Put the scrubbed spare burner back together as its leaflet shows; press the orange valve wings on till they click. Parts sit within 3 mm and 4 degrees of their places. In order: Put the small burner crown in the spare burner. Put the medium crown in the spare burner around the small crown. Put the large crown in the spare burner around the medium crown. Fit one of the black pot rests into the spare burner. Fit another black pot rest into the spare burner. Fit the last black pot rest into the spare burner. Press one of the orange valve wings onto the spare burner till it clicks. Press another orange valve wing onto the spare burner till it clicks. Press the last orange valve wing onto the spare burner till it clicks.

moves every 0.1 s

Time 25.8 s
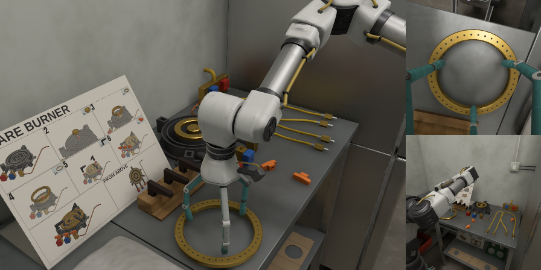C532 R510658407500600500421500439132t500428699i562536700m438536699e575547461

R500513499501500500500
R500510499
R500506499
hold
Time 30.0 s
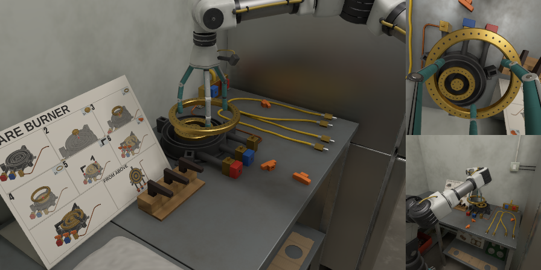C532 R501628488499600499420499439136t500424706i563537706m436537706e594548476

R476532547
R481536536
R488538522e474532485
R494529510i553535472
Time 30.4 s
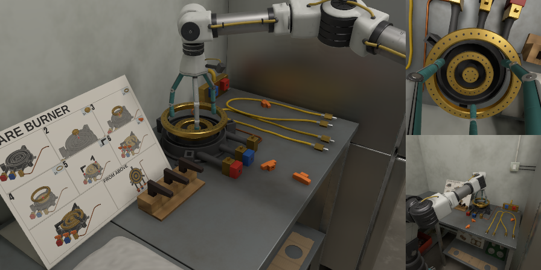C532 R494641503500600499420499439136t500424706i563537706m435537706e583560472

R498516502
hold
R501497498
hold
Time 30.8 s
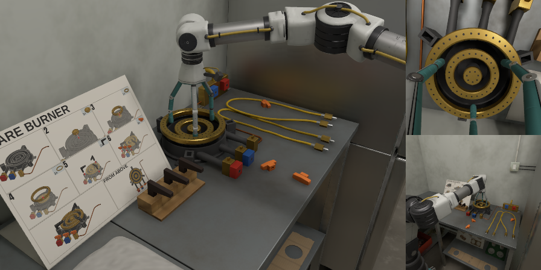C532 R493646504499600500420499440136t500424706i563537706m436537706e581562471

hold
R503498498501500500500
R504500497502499499500
R504501497
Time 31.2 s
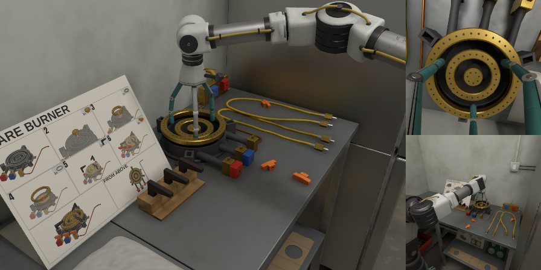C532 R494647504499600501420500439136t500424706i563537706m436537706e581562471

R502502497
R501503498
R501504498t500472490i533521485m466521484
R502503498t500486493i516509492m484510492
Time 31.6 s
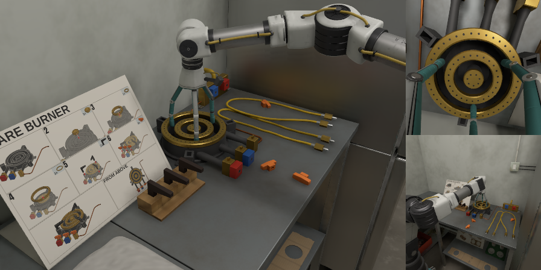C532 R494649504500600502421501439136t500425706i563537706m436537706e581564471

R502501497t500492494i508504494m491505493
Rt500497495i503502495m496502495
Rt500503497i500500497m500500496
R501499498t500500499i501501498m498501498
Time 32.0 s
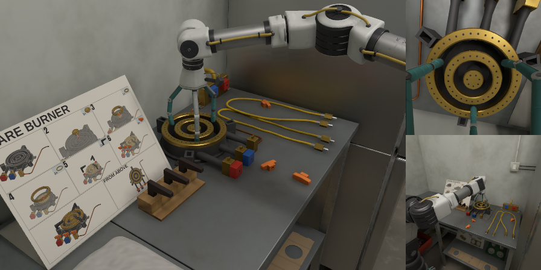C532 R494650504500600502421501439135t500425700i563536700m436537700e581564472

Rt500504500i500500499m502499499
Rt500518501i478488500m521487501
Rt500535499i457476497m542475498
R501499498t500497500i505503500m496502500
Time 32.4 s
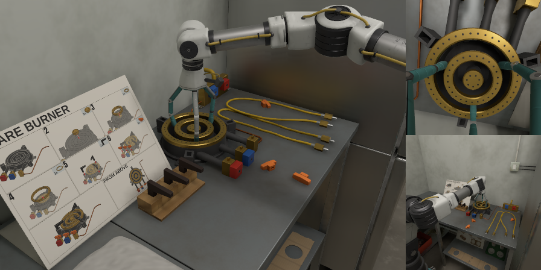C532 R494650504500600502421501439118t500434700i555532700m443533700e581564471

Rt500493499i509505499m493504499
Rt500492499i510505499m492505499
Ri505503499m496503499
Rt500500501i502501500m499500500
Ri502501500m501499500
Rt500502500
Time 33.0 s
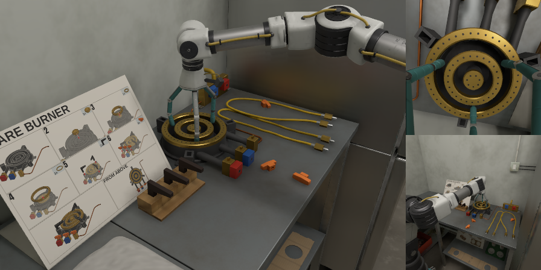C532 R494650504500600502421501439132t500427700i562536700m437536699e581565471

hold
R501498497
hold
hold
Ri504502499
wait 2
R502487496
R502476494500500501500t500504500i499500500m503498500
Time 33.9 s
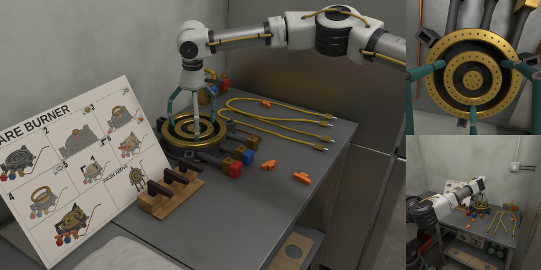C532 R494650504500600502421501439131t500428699i562535699m437536699e581564471

R502468486502498503500t500506500i496498500m505497500
R503469478503497505500t500508500i492496500m507496500e520474511
R503473471505495506500t500506500i490494500
R504476467505495506500t500507500i494497500m507497500
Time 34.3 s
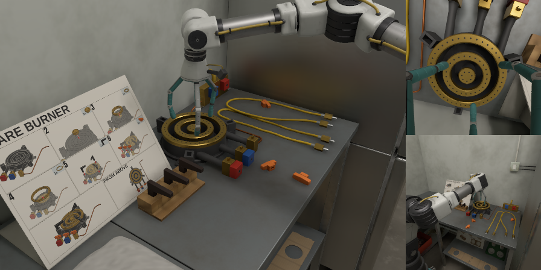C532 R494640498495600505423500437115t500436699i555532699m444532699e588555475

R503480464505495506500t500511500i492496500m510495500
R503484463504495506500t500508500i494496500m511494500
R503487462504495506500t500509500i490494500m511493500
R503488461505494506500t500507500i489494500m510494500
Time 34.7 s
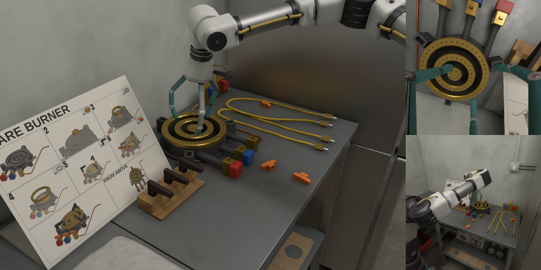C532 R495634487488599510427498432092t500447699i546527699m456526699e595549478

R503491460505494506500t500511500i489494500m510494500e512486502
R502493459505495506500t500512500i490494500m505497500
R502496459505495506500t500512500i490494500m507496500
R503499460505495505500t500512500i490494500m510494500
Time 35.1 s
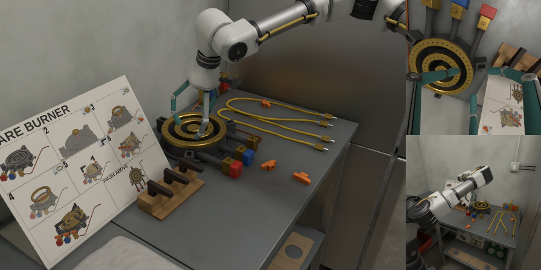C532 R495632474480597516431498427064t500462699i532519699m465520699e598544478

R502502460506495505500t500512500i490494500m510494500
R502505460506495506500t500511500i491494500m510494500
R501511458506494506500t500504499i494496499m506497499e494497495
R500516459506494506500t500518495i477486492m524486492
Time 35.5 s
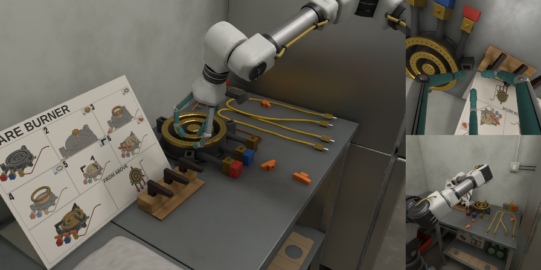C532 R495633463474594521435499424038t500475699i522512699m477513699e598542477

R498521469505496504500t500502500i499500500m502499500
R495523480503497503500t500510498i488494497m511493497
R496518491t500492503i511507504m490506504
hold
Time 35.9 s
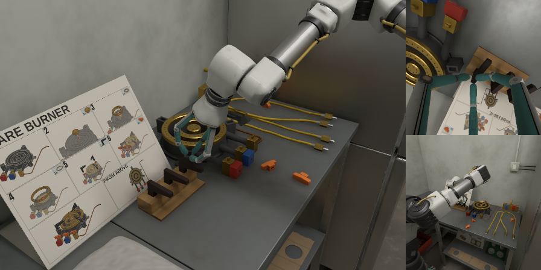C532 R493641454468592524439500421015t500484697i510506697m488507696e594544475

hold
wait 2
Ri503501501
hold
R500500498
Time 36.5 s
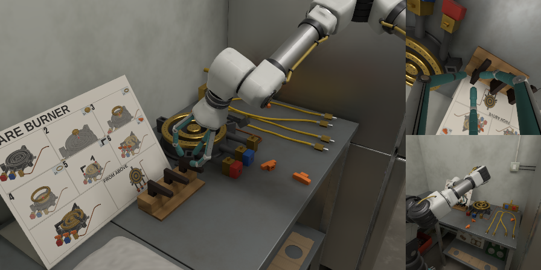C532 R493641454468592524439500420032t500477699i518511699m480512699e594545475

R498501496
R497503494501500500500i504501502
R495504492i504502502
R495506491502500500500
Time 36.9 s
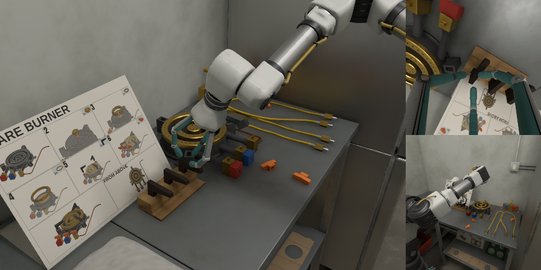C532 R492642452468591525439500421030t500477699i517508698m480512699e592545475

R494509494i506505503
R494513498i508507503
R494515501i510509504
R495517503t500502500i505506504m501499500
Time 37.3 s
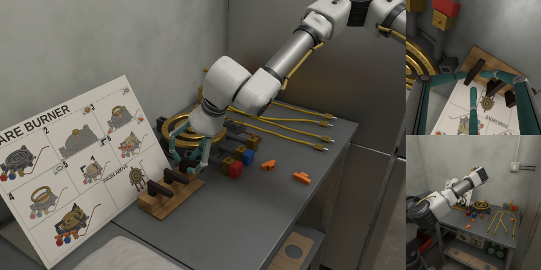C532 R490646452468591525439501421035t500477699i523513700m480512699e590547473

R495510502t500505500i496498500m503498500
R499503500
Rt500505500i494496499m503498500
Rt500505500i495497499m503498500
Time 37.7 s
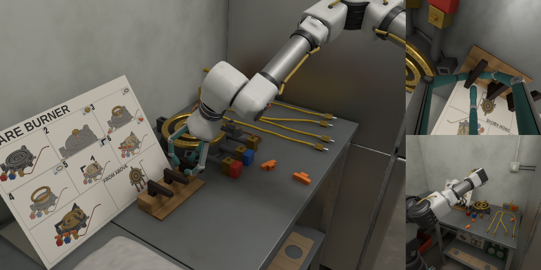C532 R489648452468591526439501421023t500483699i515509700m484509699e589549473

Rt500505500i495497500m503498501
Rt500499500i496497500m503498500
Rt500499500i496497500m504498500
Ri501500500m505497500
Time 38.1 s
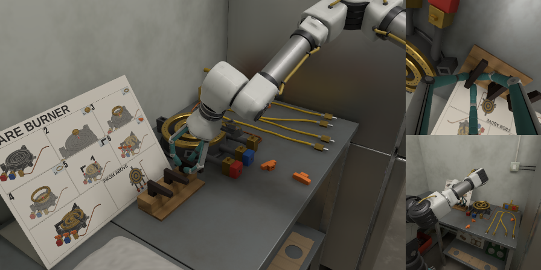C532 R489648452468591526439501421016t500483700i511506700m488507699e589549474

Ri502501500
Rm504497500
Rt500508498i490494497m508495497
Rt500521492i474485488m522486488
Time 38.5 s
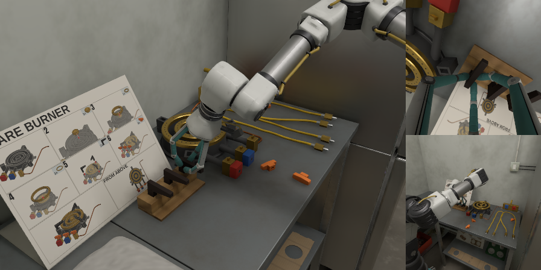C532 R489648452468591526439501421010t500485700i508506699m493506699e589549474

Rt500532486i463478479m534479479
Rt500535483i468478479m533477478
R501493498t500534484i469477481m532476479
R501483497t500533485i469476481m532475479e503489498
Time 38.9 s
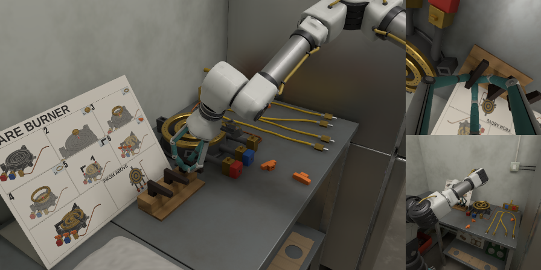C532 R489648453468591526439501421005t500487698i504506697m496506697e589549474

R501472498500501500500t500532486i469475480m531474479
R502465498i470475480m531473479
R505465505497508499500
R508467516494519498500
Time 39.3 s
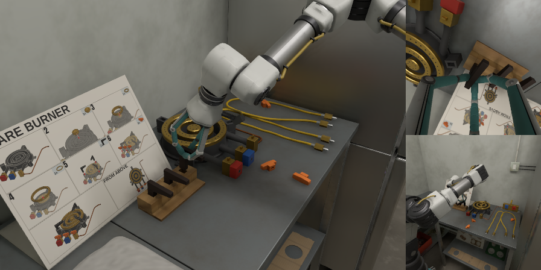C532 R490637453470592525435500424005t500487698i504505697m496505697e591543473

R513470530491530498500i471474481m530472479
R516475539490537497500e510494504
R519480545490540497500e510494504
R520482547491541496500e506497503
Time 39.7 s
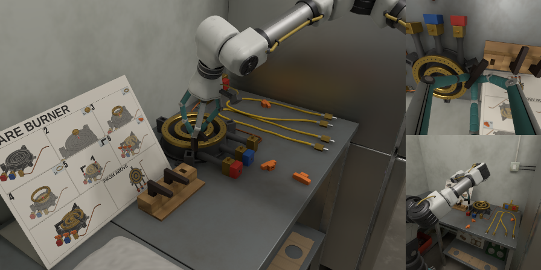C532 R496630465481595525413495451004t500486698i504505697m496505697e595540474

R520484548493542496500i472474481m529472479e505498502
R520486549494543496500e501499500
R520489549496543496500
R520490550498543495500i473474482m528472480
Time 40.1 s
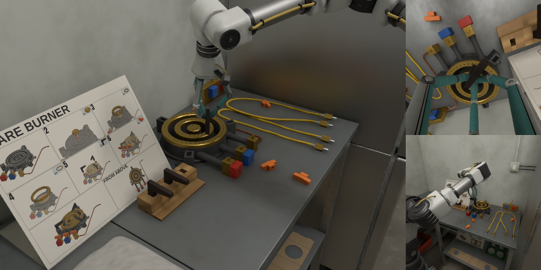C532 R504626484499598522400498506004t500486698i504504697m496504697e596539474

R521491550500542495500
R521493550502542495500e485508495
R521496549503542495500t500534485i474474483m527472480e483509493
R520498549505542494500
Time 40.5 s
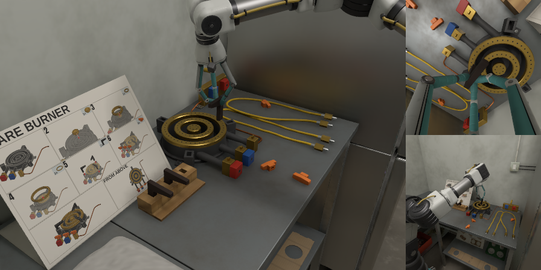C532 R513624501515597519415503553004t500486698i504504697m496504697e593541473

R519504547507542494500
R518512545508541494500i476474483m527471481
R515520536508536494500
R510526523507528495500
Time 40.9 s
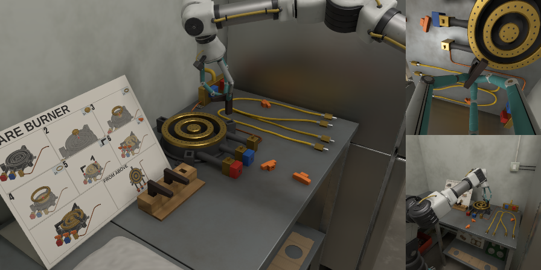C532 R519629516531594515448503585004t500485698i504504697m496503697e584549470

R506523511506518497500m525471481
R503514503504509498500
Ri477474484
R502500498501501500500
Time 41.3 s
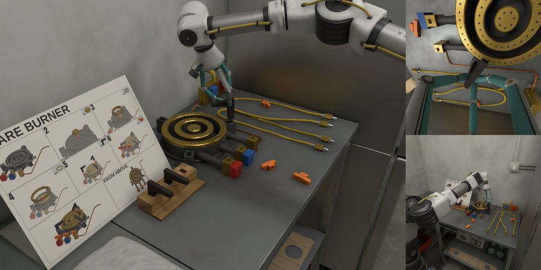C532 R520634518535593515458501591004t500485698i504503697m496503697e579556468

hold
R501498498i478474484m524470481
R501498498
R501500498501500502500
